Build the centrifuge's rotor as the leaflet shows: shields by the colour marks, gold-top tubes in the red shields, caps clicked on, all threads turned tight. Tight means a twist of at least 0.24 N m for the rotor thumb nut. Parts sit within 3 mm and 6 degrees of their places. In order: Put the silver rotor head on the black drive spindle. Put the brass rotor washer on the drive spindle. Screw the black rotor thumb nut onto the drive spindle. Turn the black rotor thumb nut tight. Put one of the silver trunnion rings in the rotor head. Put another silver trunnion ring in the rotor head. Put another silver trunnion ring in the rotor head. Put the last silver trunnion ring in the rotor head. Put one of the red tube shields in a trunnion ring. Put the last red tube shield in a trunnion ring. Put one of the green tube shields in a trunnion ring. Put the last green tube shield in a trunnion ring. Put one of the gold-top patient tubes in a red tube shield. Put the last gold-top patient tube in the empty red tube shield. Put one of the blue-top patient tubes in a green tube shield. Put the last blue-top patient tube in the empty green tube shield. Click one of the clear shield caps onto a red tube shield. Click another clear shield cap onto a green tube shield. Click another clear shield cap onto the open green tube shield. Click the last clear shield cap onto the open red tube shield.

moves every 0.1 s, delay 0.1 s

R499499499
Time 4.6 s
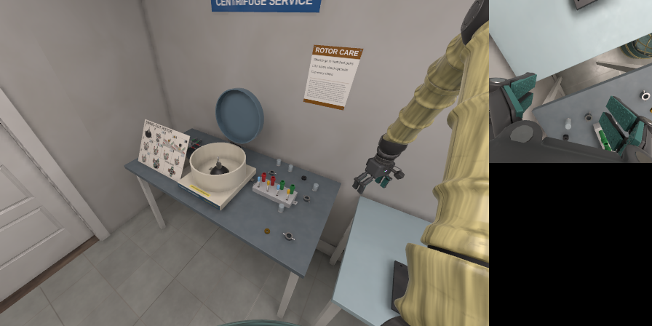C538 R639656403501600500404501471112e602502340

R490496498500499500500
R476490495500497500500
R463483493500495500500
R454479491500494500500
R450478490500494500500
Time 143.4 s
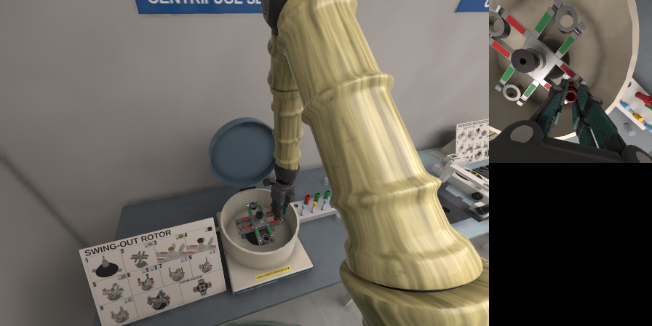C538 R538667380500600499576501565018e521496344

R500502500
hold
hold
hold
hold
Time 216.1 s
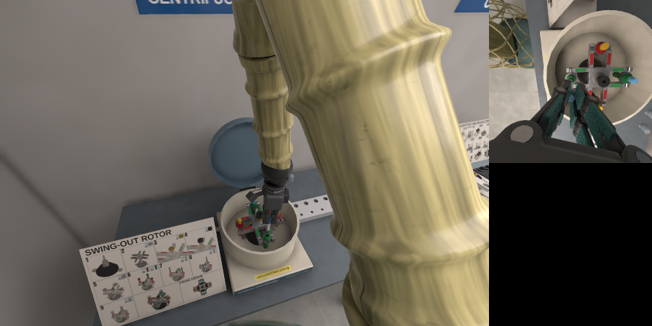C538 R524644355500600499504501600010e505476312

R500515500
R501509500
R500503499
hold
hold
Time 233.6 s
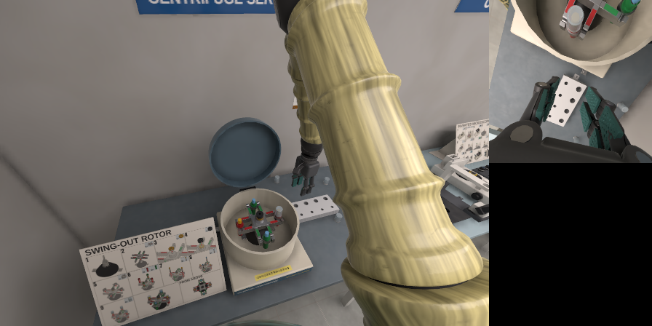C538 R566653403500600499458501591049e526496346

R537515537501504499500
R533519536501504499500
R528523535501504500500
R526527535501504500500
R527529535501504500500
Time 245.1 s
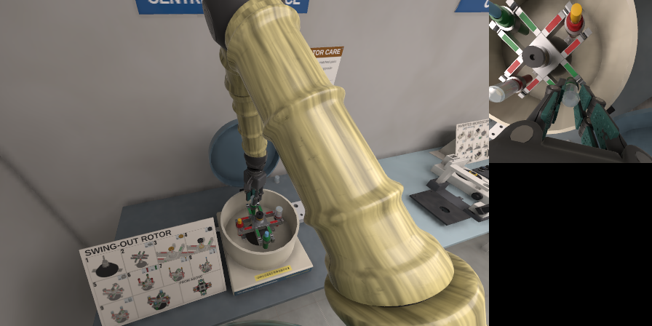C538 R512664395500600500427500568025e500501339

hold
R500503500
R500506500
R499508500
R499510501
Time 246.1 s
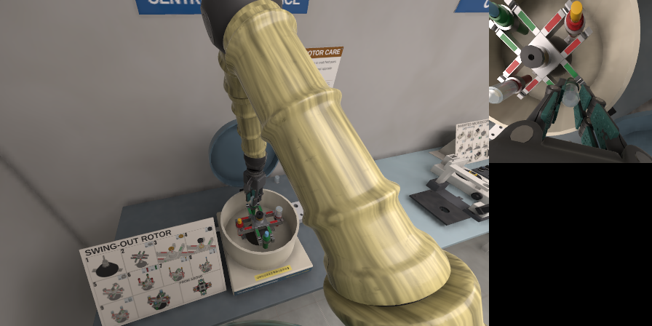C538 R512665396501600499427501568025e500502339

R500497500
hold
hold
hold
hold
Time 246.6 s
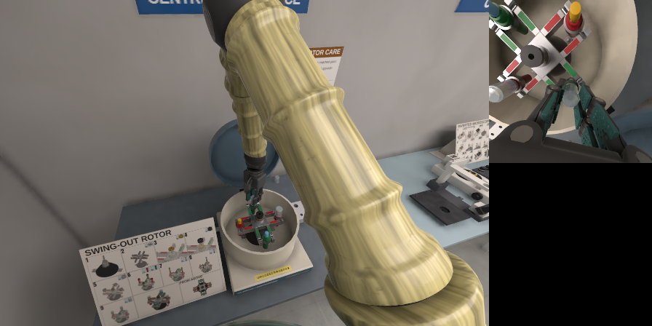C538 R512664396500600500427500568025e500501339

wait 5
R501499500
hold
hold
hold
R499502499
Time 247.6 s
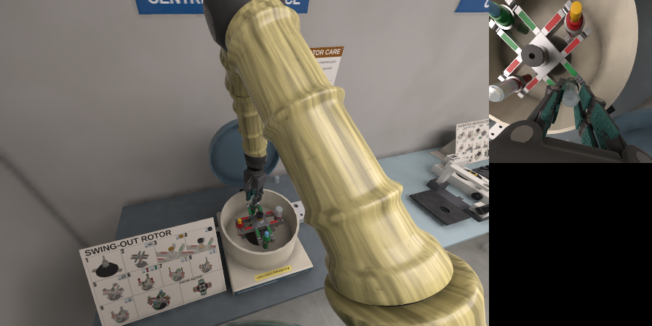C538 R512664396500600499427500568025e501501339

R499504499500500500520
hold
R500501500
hold
R500497500500500500504
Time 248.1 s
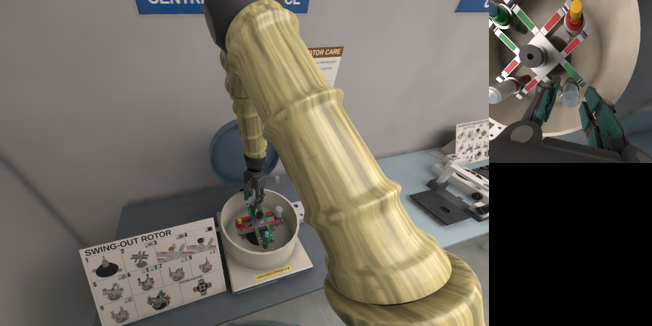C538 R512665396500600499427500568045e501502340

R500484500500501500500
R501471500500502500500
R508463499500508500500
R515460500500515500500
R522462501500518500500
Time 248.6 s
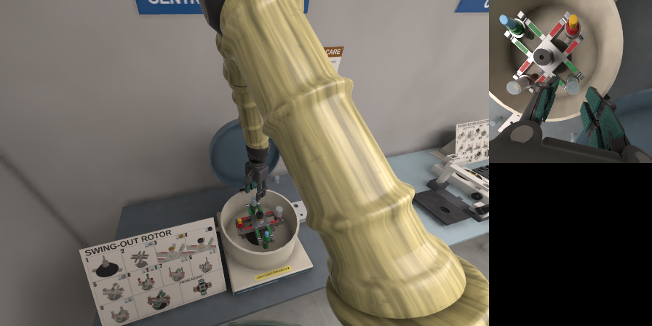C538 R514654396500600500431500572049e500495333

R526465502499518500500
R530469502499518500500
R533471502499518500500
R536476501500518500500
R539479502500518499500
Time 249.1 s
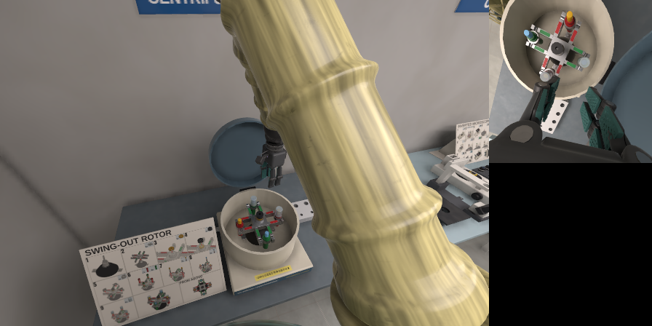C538 R530634397499600499462500593049e500486324

R541484502499518499500
R542489503499518500500
R544495503500518500500
R545499502500518499500
R545503502500518499500
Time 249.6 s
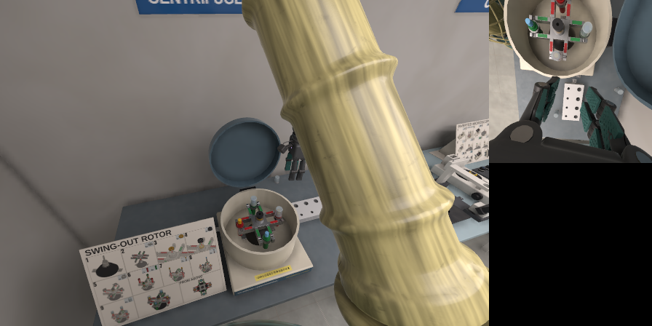C538 R553628398499600499496501600049e507485326

R542507502500518499500
R542512502500518499500
R541516502500518499500
R541519502500518500500
R539522502500518500500
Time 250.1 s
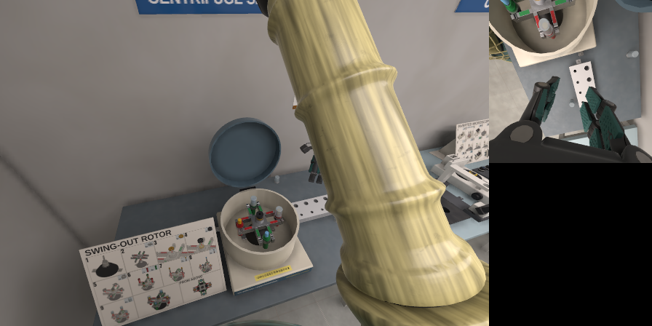C538 R576634399499600499530501595049e516490337

R536524501500518499500
R535526501500518499500
R533528501501518499500
R532530501501518499500
R530532501500518500500e525524522
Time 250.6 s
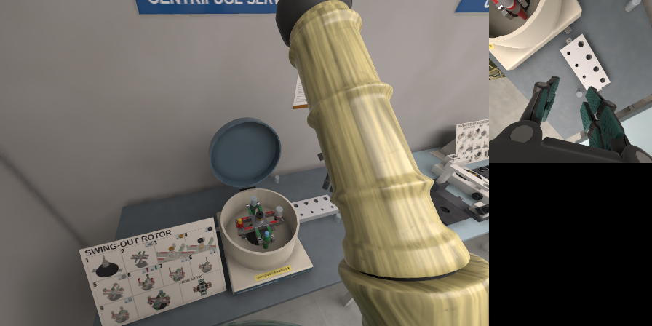C538 R596648400499600500561501579049e528502350

R528534501500518500500e526526521
R527535501501518500500e522528521
R525536501501518499500e520531520
R523536501500518499500
R521537500500518500500
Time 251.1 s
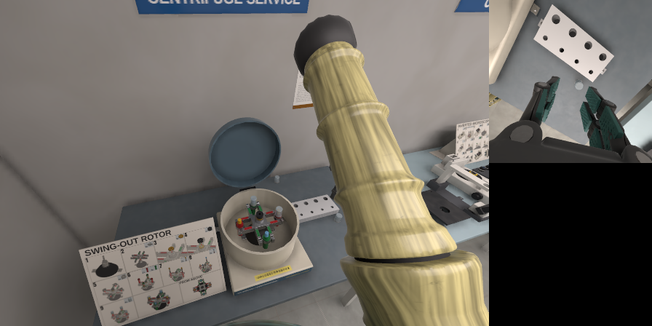C538 R611667400499600499584501554049e541517362

R519538500501518500500
R516539500501516500500
R512535500501510499500
R508529500
R503521499
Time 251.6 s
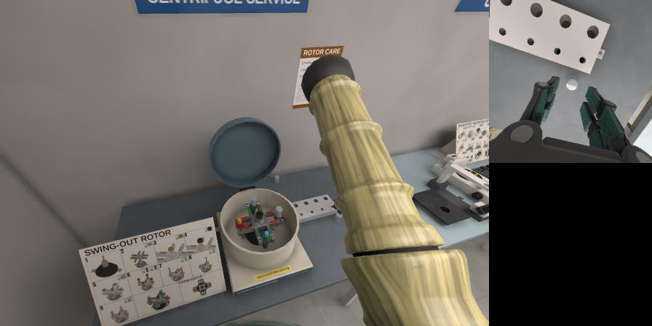C538 R620687401499600500595501530049e550535370

R500514500
R499507499500500500500
R499502499
hold
hold
hold
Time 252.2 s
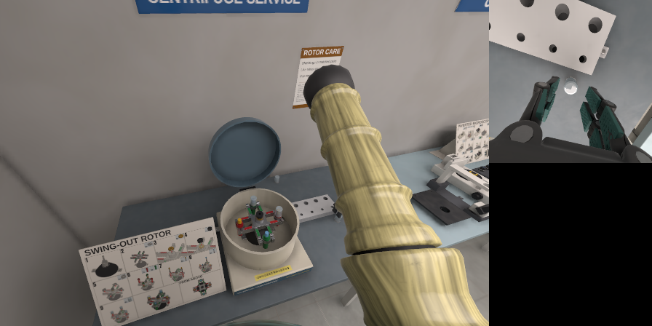C538 R620693401499600500595501530049e552540372

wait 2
R500508501
R500516501
R500518501
R500514500
R499512499
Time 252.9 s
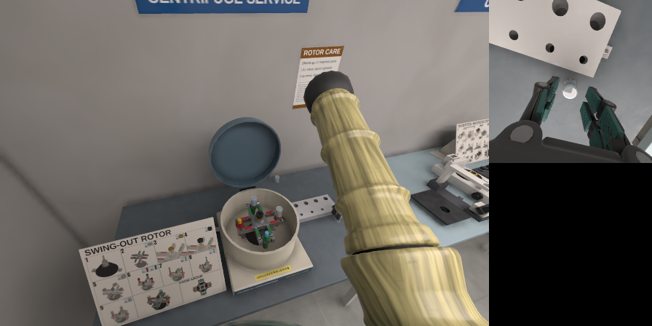C538 R620698401499600500595501531049e554545374

R499510499
R500506500
hold
R500500500
R499499499500500500466
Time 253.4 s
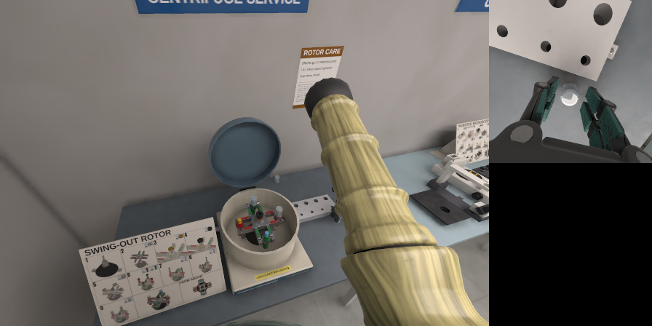C538 R620703401499600500595501531049e555548375

hold
hold
hold
hold
hold
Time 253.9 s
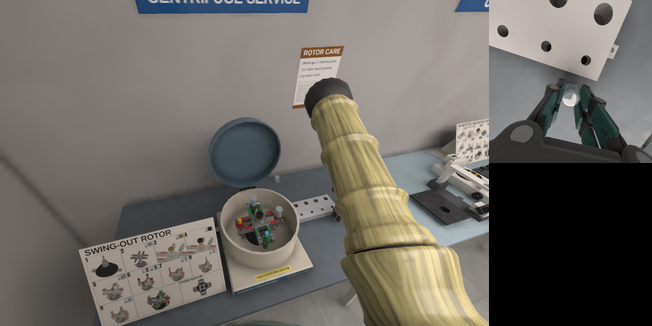C538 R620703401499600500595501531026e555548375

R494486496e498484496
R486472492e490470492
R475463486e479463489
R466463480500499500500e472461486
R462462479500493500500e472458483
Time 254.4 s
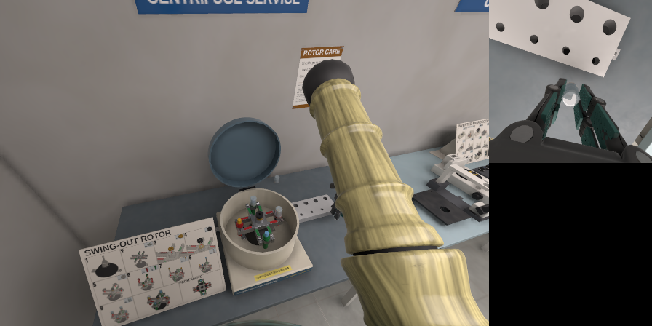C538 R613691397499600501595500531026e551537372

R462463479499486500500e474458480
R462463480499483500500
R462464480499483500500
R460464481499483501500
R459464481499483501500
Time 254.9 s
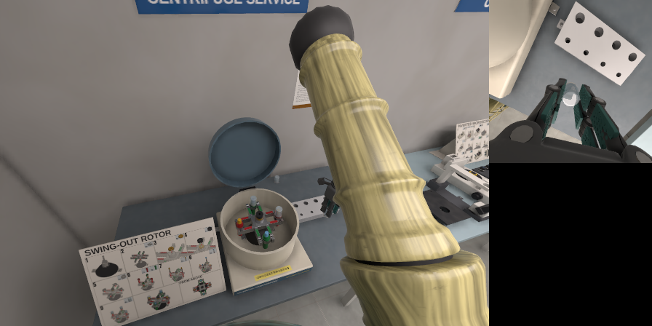C538 R595674387500600501586500551026e537514360

R457467481499483500500
R456471480499483500500
R453476480499483500500
R451480480499483501500
R451484479499483501500
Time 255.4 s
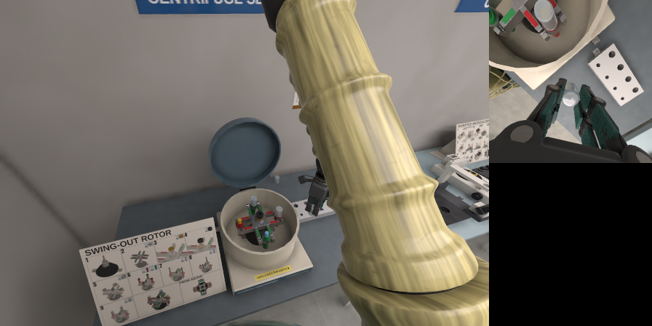C538 R571657377500600500565500576026e521496343

R450487477500483501500
R448491476500483500500
R449493476499483500500
R448495476499483501500e479488473
R450497477499484501500e492485476
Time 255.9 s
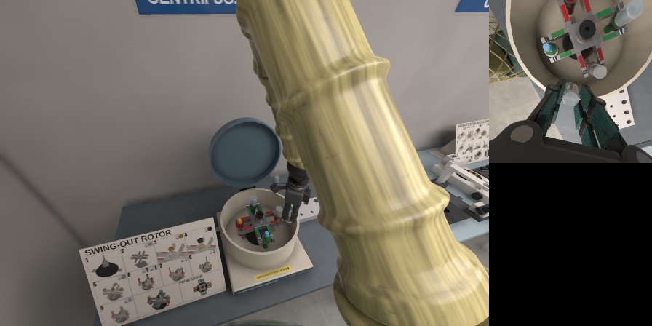C538 R542650363500600500535500594026e505486326

R458500479500489501500e500488483
R466502484500493501500e498493489
R479505491
R491508496
R498509499
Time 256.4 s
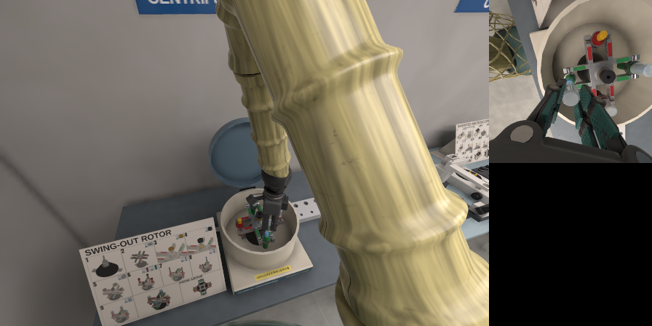C538 R524651355500600500521500598026e501481318

R501508500
R500505500
hold
hold
hold
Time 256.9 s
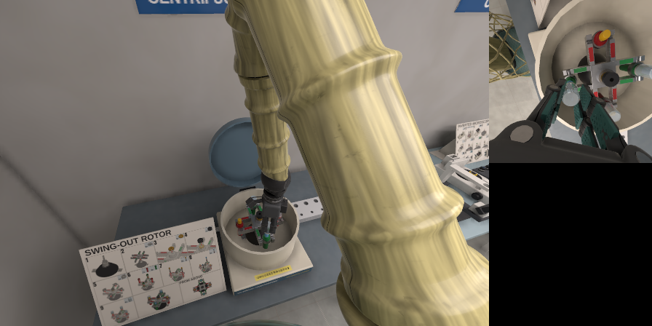C538 R524654355500600499521501598026e504483322

hold
hold
hold
R501504499501500503500e523498512
R502508499501500506500
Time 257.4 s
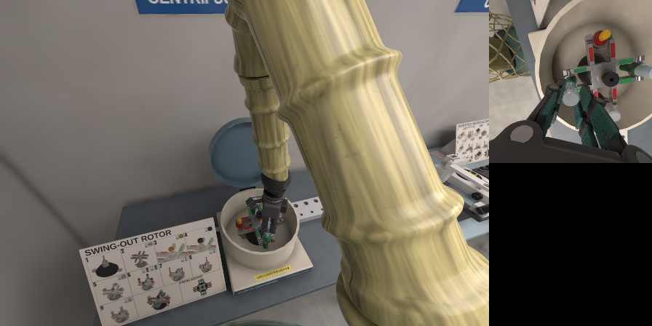C538 R524654355500600499521501598026e504483322

R504510499501500507500
R505509500501500507500
R503507499502500507500
R501505499502500506500
R502503499501500504500
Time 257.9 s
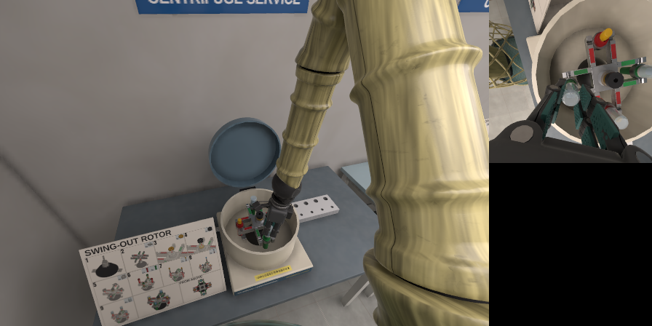C538 R525660354487599502521501598026e540483336

hold
R499500499
R498499499500500500500
hold
R501500500
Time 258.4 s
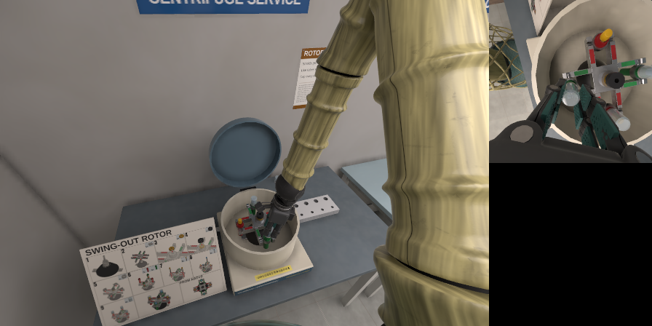C538 R526660354484599503521501598026e553485339

hold
R499500500
hold
hold
R499502500
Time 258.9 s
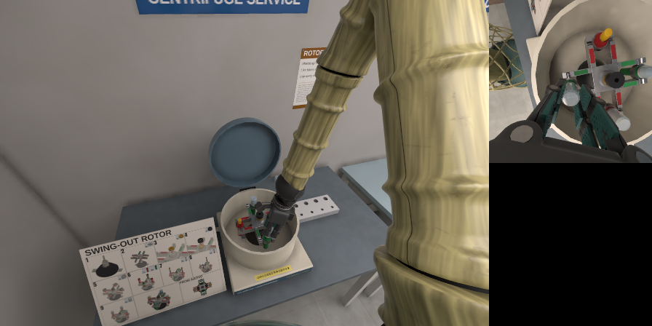C538 R526660354484599503521501598026e553485339

R497504500
R497504500
hold
R499501499
R498500499
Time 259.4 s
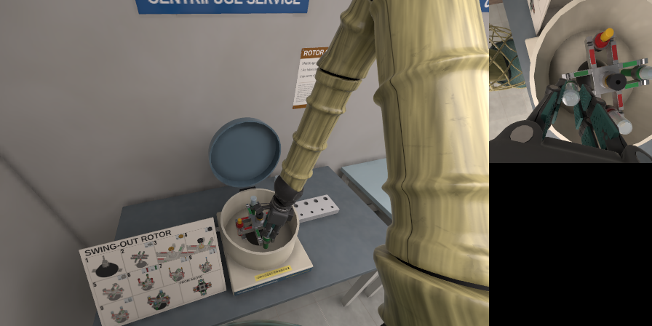C538 R525662354484599503521501598026e554487340

R497500500
hold
R498501500500500499500
R498501500500500498500
R498502500499500495500
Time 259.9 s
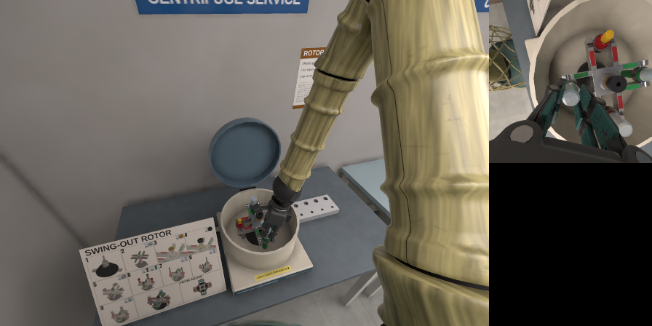C538 R524662354485599503521501598026e553487341

R497502500498500492500
R496502500498500491500e413501482
R497503500499500491500e424507482
R500503499499500494500
hold
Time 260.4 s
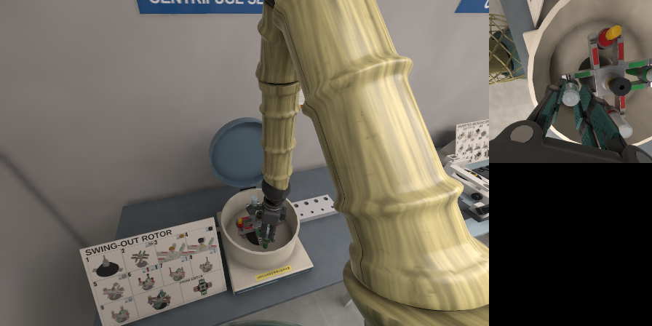C538 R524663354497600500521501598026e518487334

hold
hold
hold
hold
R500503501
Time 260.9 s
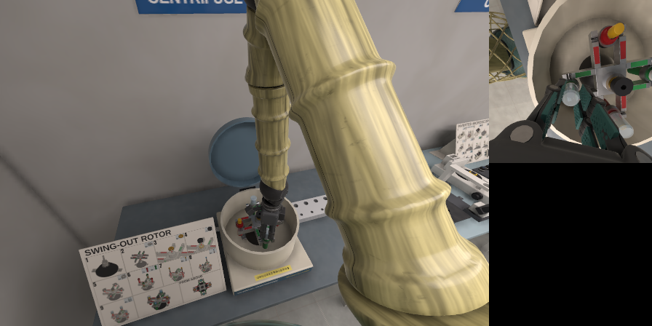C538 R523664354499600499521501598026e511488332

R501506501
R502508501
R502509501
R502510501
R502509501
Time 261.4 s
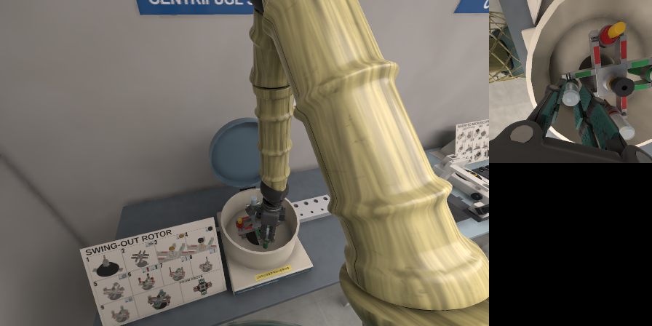C538 R524665355499600500521500598026e514489335

R502503501
R502497501
R501496501
hold
hold
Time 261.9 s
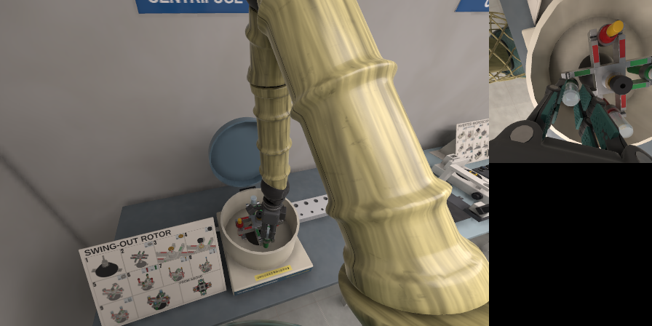C538 R524664355499600499521501598026e512488333

hold
R500500500
hold
hold
hold
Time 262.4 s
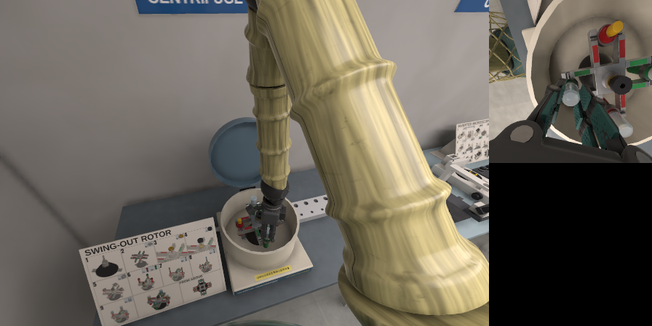C538 R524664355499600499521501598026e512488333

hold
R499502499
R499504499500500500519
hold
hold
hold
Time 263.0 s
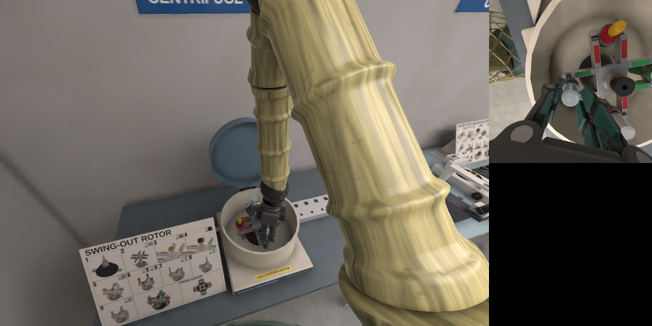C538 R524665354499600499521501598044e513489334

R499497500500500500504
R500485502
R502472506
R508470520
R514475536500499500500e482499488
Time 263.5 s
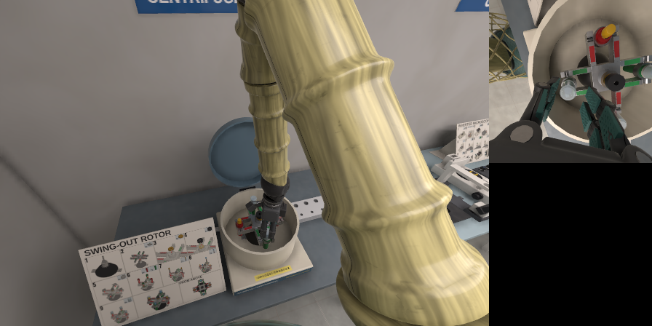C538 R524658356499600499521501598049e505486326

R521484547500498502500e511500508
R526491549501497505500e533500520
R530496547502496507500
R529499545502495508500
R528503545502495509500
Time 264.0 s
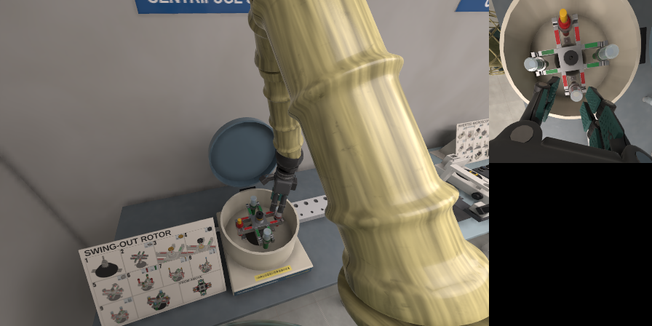C538 R535650379492600500517501599049e513486330

R529508546502496509500
R528513546501496509500
R526515545501496510500
R523517545502496509500
R521519546502496509500
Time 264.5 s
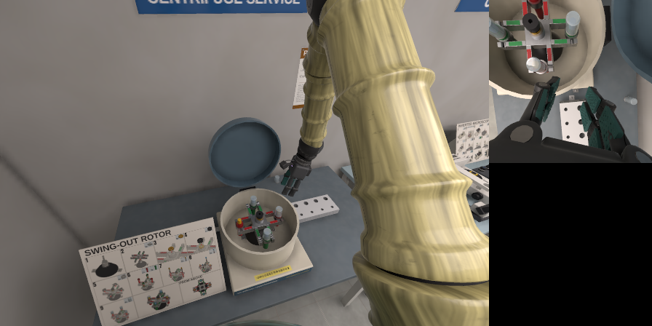C538 R550655403475597500508502600049e541495347

R516521547501496509500
R513523547501496509500
R508523548501496506500
R506523549501496502500
R502522548502496500500e502545522
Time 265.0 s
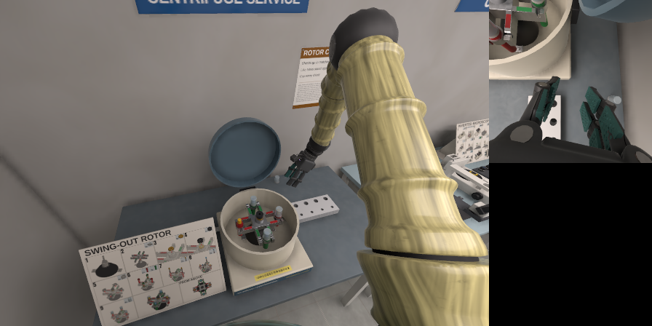C538 R559667429461592498499502600049e558517362

R500522548e502546520
R497523549501499500500e498550519
R494524550
R491525549
R489524545
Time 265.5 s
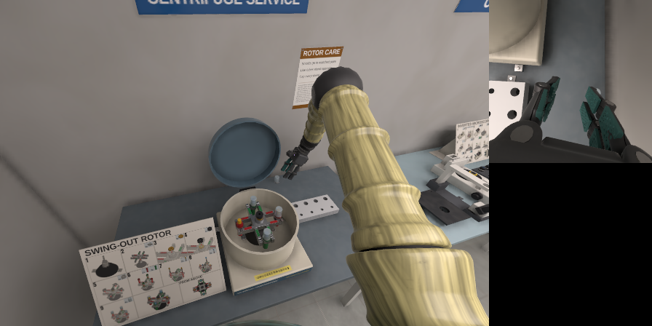C538 R560679456461592496494502600049e557545374

R488523535
R488521523
R489518511
R491515504
R494508500
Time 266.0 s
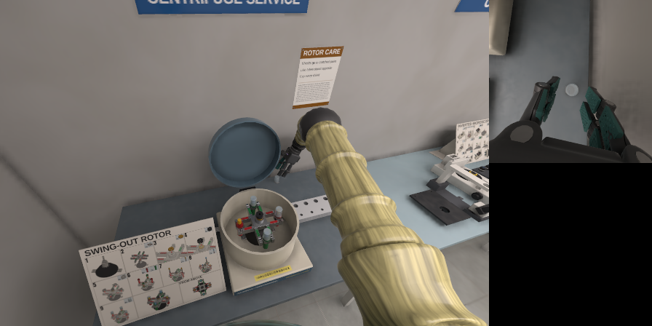C538 R556692472461592496494502600049e555570378

hold
hold
hold
hold
hold
hold
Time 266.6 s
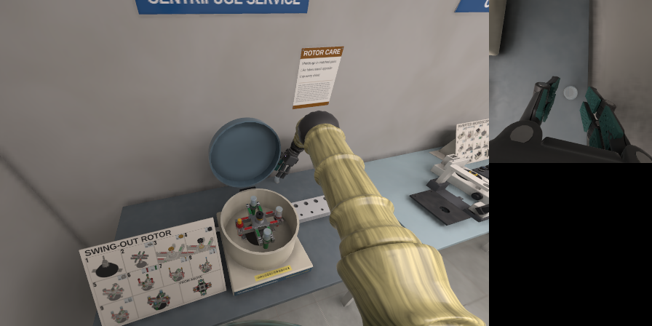C538 R554694472461592497495501600049e555571378

R496508500
R492517501
R491519501
R494515501
R495513499
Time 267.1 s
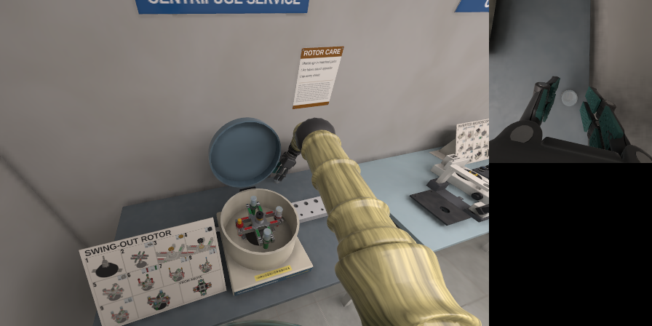C538 R552700473461592497494501600049e554577378

R496511498
R497506499
hold
R499499500
R499499500501500500466
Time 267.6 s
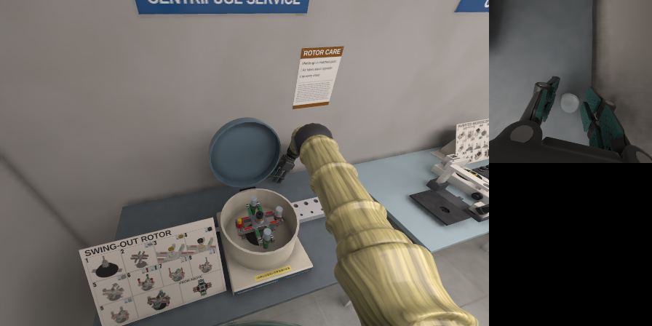C538 R550704473461592497495501600049e553581378

hold
hold
hold
hold
hold
R505485497500501500500
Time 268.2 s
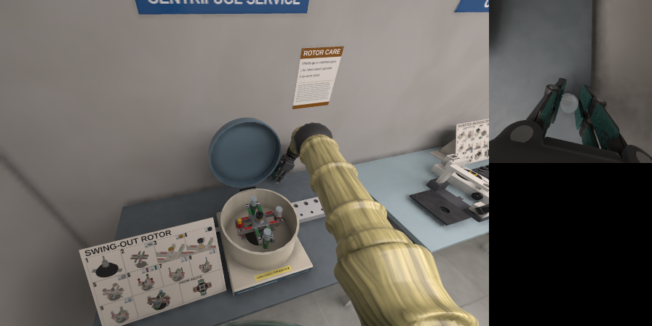C538 R550704473461592497494500600027e553581378

R511471494500502500500e506466500
R515461484500505500500e508447498
R517460473499507500500e506437493
R516460468499509500500e506434489
R515464464499510499500e506437486
